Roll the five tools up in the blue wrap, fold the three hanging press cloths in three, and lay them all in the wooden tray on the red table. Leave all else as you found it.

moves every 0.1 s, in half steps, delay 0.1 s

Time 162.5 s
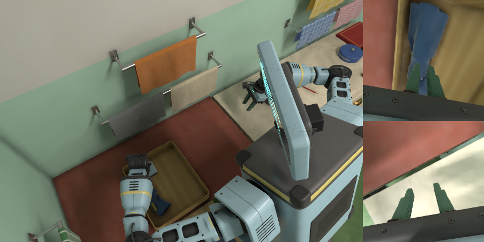C556 R580781460468594490470500595040e674726457 L454784356500600500585500552014e464724279

hold
L500500500500500500497
hold
L500500500500500500497
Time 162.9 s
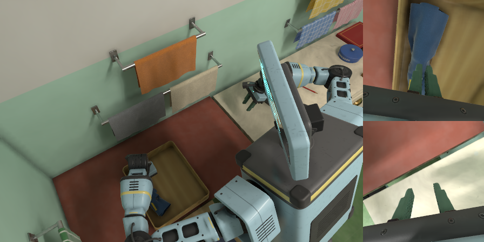C556 R580781460468594490470500595040e674726457 L454784356500600500585500552007e464724279

hold
L500500500500500500540
L500500500500498500540
L500500500500498498540
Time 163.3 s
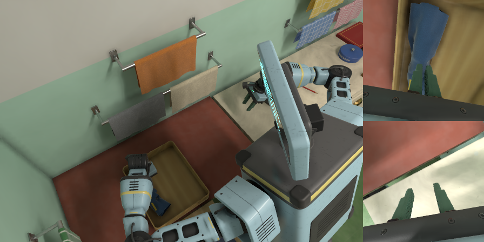C556 R580781460468594490470500595040e674726457 L454784356500600500585500553021e464724279

L500500500500498498540
L500500500500500500531
hold
hold
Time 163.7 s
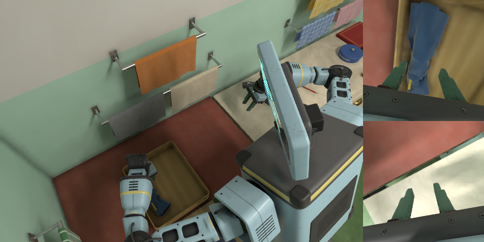C556 R580781460468594490470500595040e674726457 L454784356500600500585500553066e464724279

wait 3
L500502498
L500504496
L500506496
L500508496
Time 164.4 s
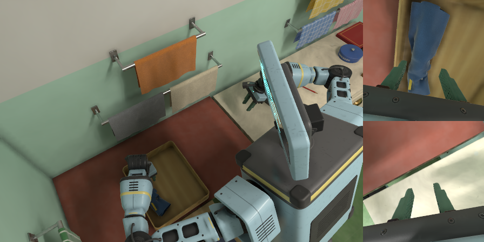C556 R580781460468594490470500595040e674726457 L454785355500600500585500553066e464724278

L502510496
L502512496
L502516496
L500522496
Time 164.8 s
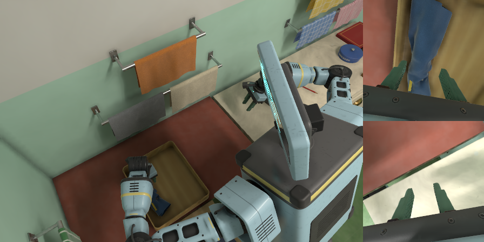C556 R580781460468594490470500595040e674726457 L454787354500600500585500553066e465724278

L500528496
L500532496
L500528498
L502520500
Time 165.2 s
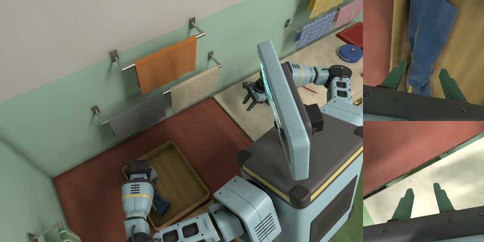C556 R580781460468594490470500595040e674726457 L454794354500600500585500553066e465726278

L502512500
hold
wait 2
L498502500
L498504500
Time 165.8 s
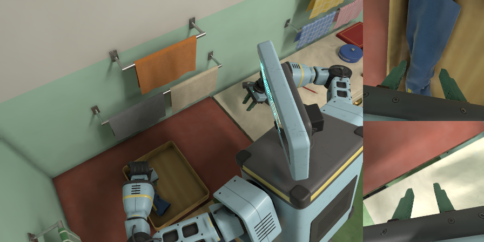C556 R580781460468594490470500595040e674726457 L455796353500600500585500553066e465727278

L500506500
L500506500
L500506500
L500506500
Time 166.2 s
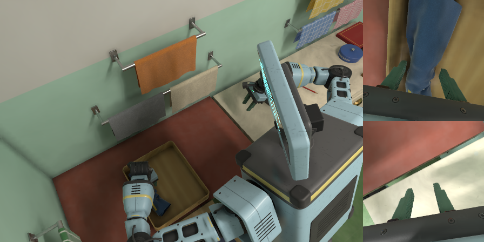C556 R580781460468594490470500595040e674726457 L454797353500600500585500553066e465727278

L500506500
L500506500
L502508502
L500508502
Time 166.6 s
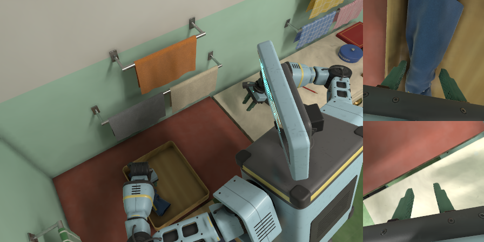C556 R580781460468594490470500595040e674726457 L454798353500600500585500553066e465727278

L500506500
L500506500
L500506500
L500506500
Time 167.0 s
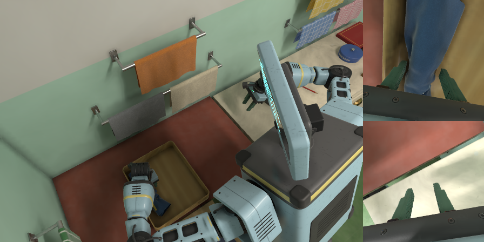C556 R580781460468594490470500595040e674726457 L455800354500600500585500553066e465728278

L500506500
L500506500
L500506498
L500506498
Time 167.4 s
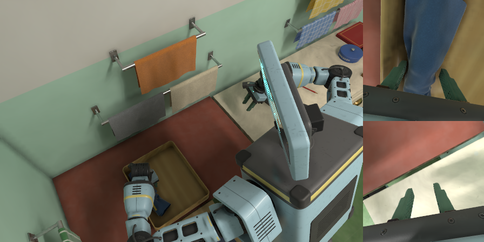C556 R580781460468594490470500595040e674726457 L455801354500600500585500553066e465729279

L500506500
L500506500
L500506500
L500506500
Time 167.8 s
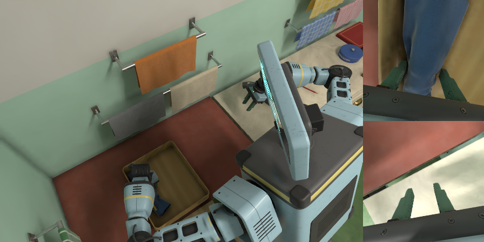C556 R580781460468594490470500595040e674726457 L455803354500600500585500553066e465729279

L500506500
L500506500
L500506500
L500508500
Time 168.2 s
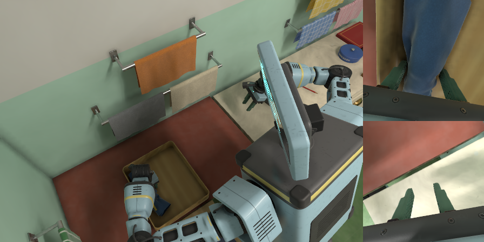C556 R580781460468594490470500595040e674726457 L455804354500600500585500553066e465730279

hold
L500502500
L500500500
hold
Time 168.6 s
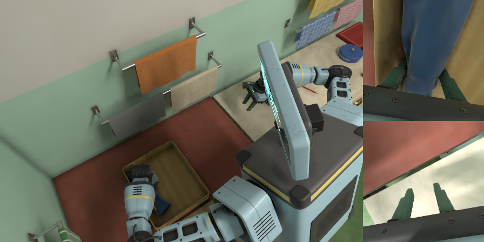C556 R580781460468594490470500595040e674726457 L454805354500600500585500553066e465730279

hold
hold
hold
hold
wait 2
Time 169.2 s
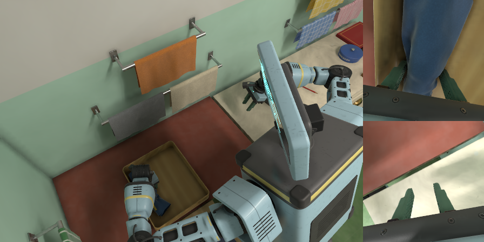C556 R580781460468594490470500595040e674726457 L454805354500600500585500553066e465730279

hold
hold
hold
hold
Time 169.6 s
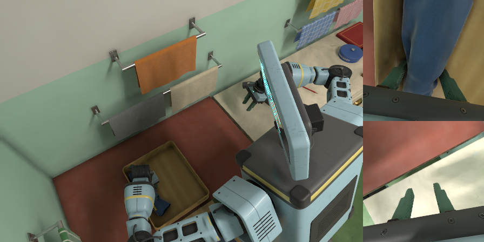C556 R580781460468594490470500595040e674726457 L454805354500600500585500553066e465730279

L500500500500498500497
L500498500
L500498500500500502497
hold
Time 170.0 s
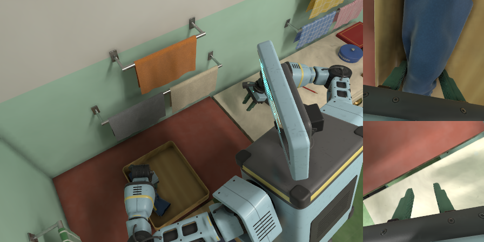C556 R580781460468594490470500595040e674726457 L455804354500600500584500554060e465730279

L500500500500500500497
hold
L500500500500500500497
hold
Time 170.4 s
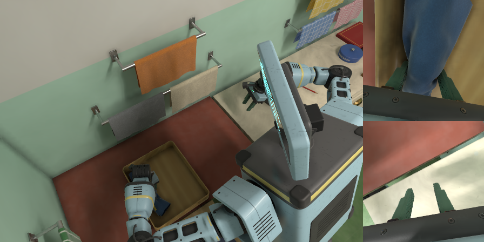C556 R580781460468594490470500595040e674726457 L455804354500600500585500553054e465730279

L500500500500500500497
hold
L500500500500500500497
hold
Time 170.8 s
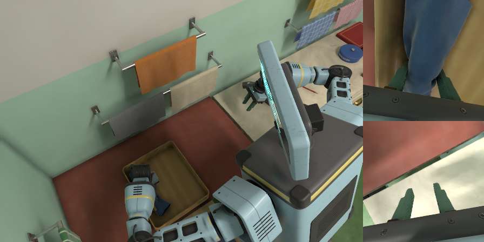C556 R580781460468594490470500595040e674726457 L455804354500600500585500553049e465730279

L500500500500500500497
hold
hold
hold
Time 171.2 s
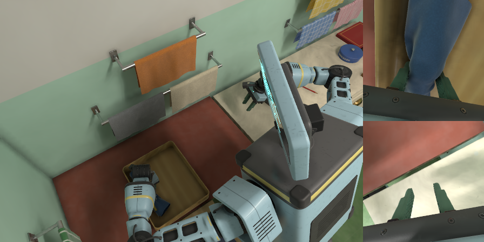C556 R580781460468594490470500595040e674726457 L455804354500600500585500553048e465730279

hold
L498502500
hold
hold
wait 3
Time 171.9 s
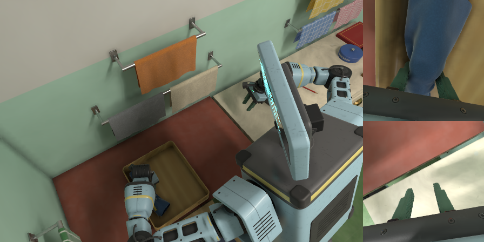C556 R580781460468594490470500595040e674726457 L454804354500600500585500553048e465730279

hold
L500502500500500498497
L500502500500500498496
L500500500500500500508
hold
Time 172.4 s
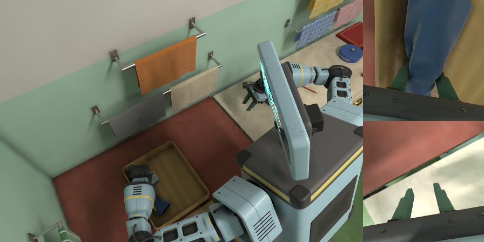C556 R580781460468594490470500595040e674726457 L454804354500600500585500553047e465730279

hold
hold
hold
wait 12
L500490500
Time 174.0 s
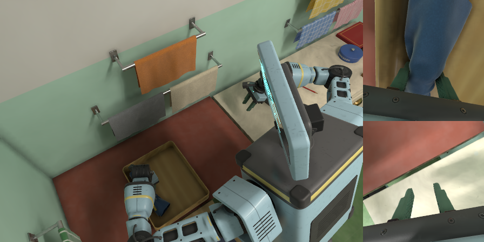C556 R580781460468594490470500595040e674726457 L454804354500600500585500553047e465730279

L500476500
L502462500
L502454500502500500500
L502450500
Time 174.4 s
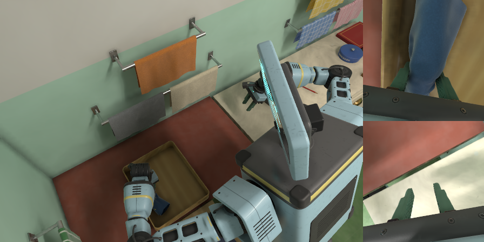C556 R580781460468594490470500595040e674726457 L455798354500600500585500553047e465727277

L504452502
L504452504500502500500
L506452505
L511454507498504500500
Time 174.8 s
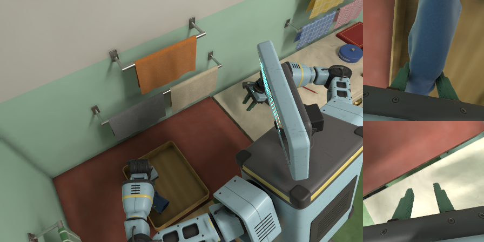C556 R580781460468594490470500595040e674726457 L455788354500600501585499553047e465724277

L513454509500506500500
L515454511500506498500
L513456511500506500500
L513466511500506500500
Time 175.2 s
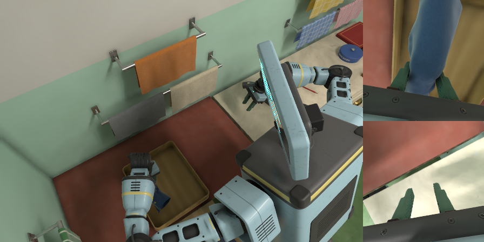C556 R580781460468594490470500595040e674726457 L458779356500600501587500550047e465723278

L509476507
L504488504
hold
hold
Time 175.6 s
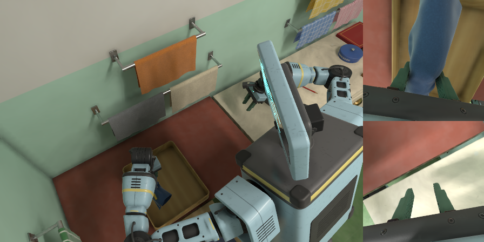C556 R580781460468594490470500595040e674726457 L460773357500600501588500548047e464722279

hold
hold
hold
hold
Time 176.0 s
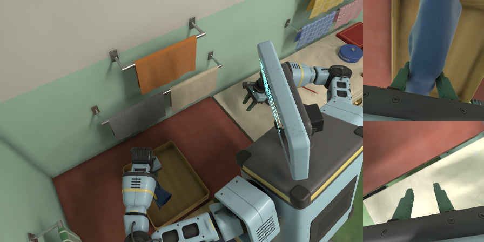C556 R580781460468594490470500595040e674726457 L460773357500600501588500548047e464722279

hold
hold
hold
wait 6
L513498509500508500500
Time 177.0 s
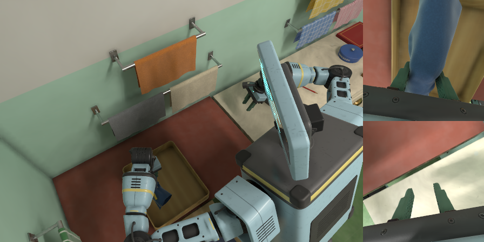C556 R580781460468594490470500595040e674726457 L460773357500600501588500548047e464722279

L528496520500514500500
L543496530500520500500
L551496538500524500500
L554496540498526500500e490508547
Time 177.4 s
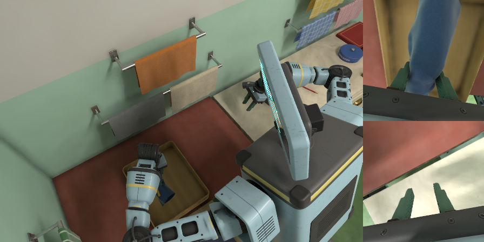C556 R580781460468594490470500595040e674726457 L467773362500600501593500536047e463724283

L552496542500526500500
L552498542500526500500
L552500540500526498500
L552498542500526498500
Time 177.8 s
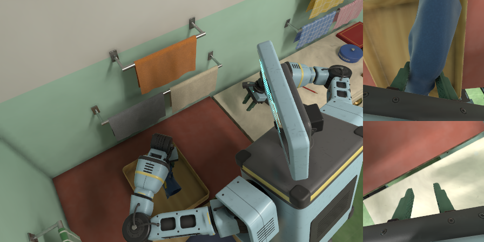C556 R580781460468594490470500595040e674726457 L479772371500600500599500517047e461726294

L550498544500524500500
L550498544500524500500
L548500542500526500500
L548500544500526500500
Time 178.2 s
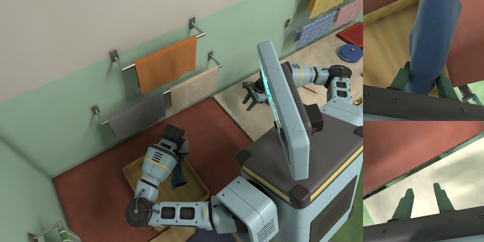C556 R580781460468594490470500595040e674726457 L491772382500600500600500495047e462730311

L548498544500526500500
L548498544502526500500e509496559
L548500544502524500500e509480557
L546500544500524500500e513482561
